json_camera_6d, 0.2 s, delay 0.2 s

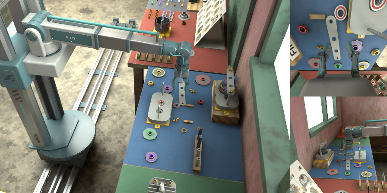R 182 -50 1545, 0 73 69, -99 -9 9, 48. Camera 1134, 0 -70 -72
{"arm": {"position": [0.182, -0.050, 1.545], "rotation": [-0.132, 0.680, -0.722, -0.991, -0.092, 0.095], "gripper": 0.048}}

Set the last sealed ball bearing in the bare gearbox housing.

{"arm": {"position": [0.198, -0.050, 1.553], "rotation": [-0.064, 0.714, -0.698, -0.998, -0.046, 0.044], "gripper": 0.048}}
